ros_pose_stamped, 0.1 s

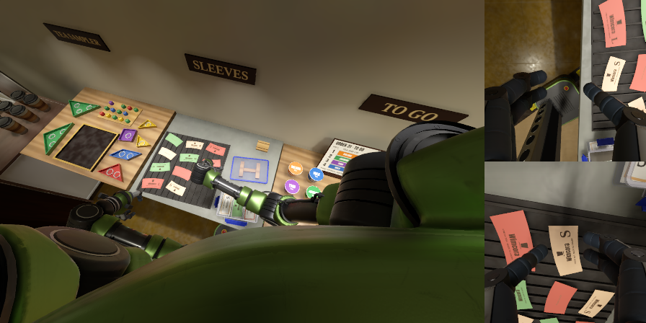R 438 88 79, 1 -1 -100, -97 22 -1, 43, tips 0 -30 145, 12 30 147, -12 30 146. L 315 422 216, 8 13 -99, 80 -61 -1, 45, tips 0 32 145, 12 -31 146, -12 -30 147. Base. Camera 92 -11 954, 40 -10 -91, -23 -97 0
right_pose: {position: {x: 0.4379, y: 0.0880, z: 0.0791}, orientation: {x: -0.624, y: 0.782, z: -0.007, w: 0.002}}
right_gripper: {position: 0.0432}
right_thumb: {thumb_x: 0.0000, thumb_y: -0.0305, thumb_z: 0.1451}
right_index: {index_x: 0.0115, index_y: 0.0298, index_z: 0.1465}
right_middle: {middle_x: -0.0115, middle_y: 0.0298, middle_z: 0.1464}
left_pose: {position: {x: 0.3151, y: 0.4217, z: 0.2160}, orientation: {x: -0.894, y: -0.442, z: -0.066, w: 0.039}}
left_gripper: {position: 0.0450}
left_thumb: {thumb_x: 0.0000, thumb_y: 0.0316, thumb_z: 0.1453}
left_index: {index_x: 0.0115, index_y: -0.0307, index_z: 0.1465}
left_middle: {middle_x: -0.0115, middle_y: -0.0303, middle_z: 0.1465}
base: {forward: 0.0000, left: 0.0000, turn_left: 0.000}

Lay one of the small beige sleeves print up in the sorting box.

right_pose: {position: {x: 0.4415, y: 0.0908, z: 0.0772}, orientation: {x: -0.606, y: 0.795, z: 0.001, w: 0.002}}
right_gripper: {position: 0.0433}
right_thumb: {thumb_x: 0.0000, thumb_y: -0.0310, thumb_z: 0.1451}
right_index: {index_x: 0.0115, index_y: 0.0301, index_z: 0.1465}
right_middle: {middle_x: -0.0115, middle_y: 0.0299, middle_z: 0.1463}
left_pose: {position: {x: 0.3142, y: 0.4213, z: 0.2163}, orientation: {x: -0.893, y: -0.442, z: -0.067, w: 0.039}}
left_gripper: {position: 0.0455}
left_thumb: {thumb_x: 0.0000, thumb_y: 0.0325, thumb_z: 0.1455}
left_index: {index_x: 0.0115, index_y: -0.0307, index_z: 0.1466}
left_middle: {middle_x: -0.0115, middle_y: -0.0307, middle_z: 0.1466}
base: {forward: 0.0001, left: 0.0001, turn_left: 0.000}
